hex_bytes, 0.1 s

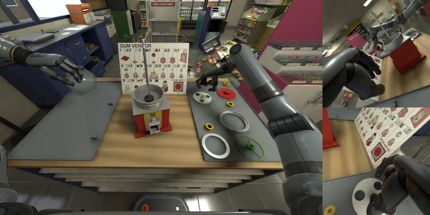R 254 381 513, -17 94 -31, -75 8 65, 24, tips 17 19 108, 26 74 110, 6 44 75, -13 41 66. L -363 245 391, 40 91 8, -89 41 -19, 23, tips 17 -27 124, 25 -66 124, 6 -67 124, -13 -40 66. Base. Head 0 46. Camera 455, 0 72 70, 100 0 0

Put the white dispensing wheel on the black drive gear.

800800800800800800C06800800800800800800800800800800800800800800800800800800C0E800800800800800800800800800800800800800800800800800
